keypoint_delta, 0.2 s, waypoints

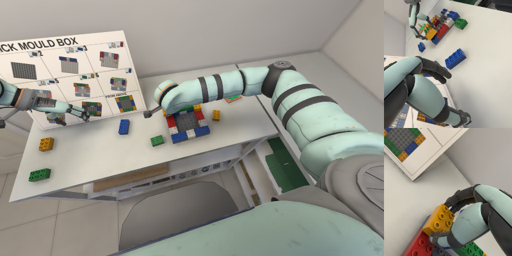R -87 470 348, 0 100 1, -31 -1 95, 41, tips 13 13 105, 21 67 105, 5 67 105. L -404 443 266, 0 100 0, -95 0 -30, 62, tips 13 -2 104, 20 -77 105, 6 -77 105. Base. Head -15 53. Camera 529, 4 87 49, 100 -4 0

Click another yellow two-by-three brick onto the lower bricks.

R499507500497500514506500486t503531490i499483497m499483495 L500500500496500499505500502t500500500i500500500m500500500 B500500500
